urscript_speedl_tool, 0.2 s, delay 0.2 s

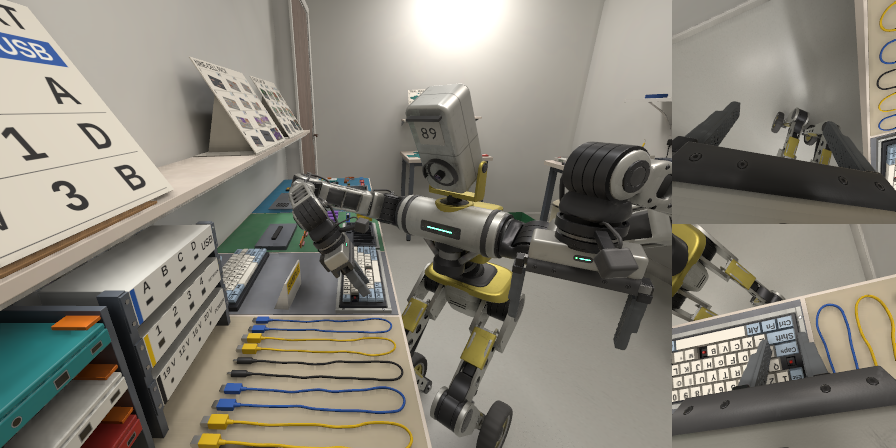R 50 383 622, 54 84 -2, -4 0 -100, 37. L 304 286 355, 0 100 1, -82 0 57, 110. Base. Camera 1239, -1 35 94, 100 4 0

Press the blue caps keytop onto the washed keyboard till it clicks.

speedl(in_tool([-0.001, 0.001, 0.003, 0.00, 0.00, 0.00]), a=5) # right
rq_move(255) # right
speedl(in_tool([0.000, 0.000, 0.000, 0.00, 0.00, 0.00]), a=5) # left
rq_move(0) # left
set_base([0.000, 0.000, 0.00])
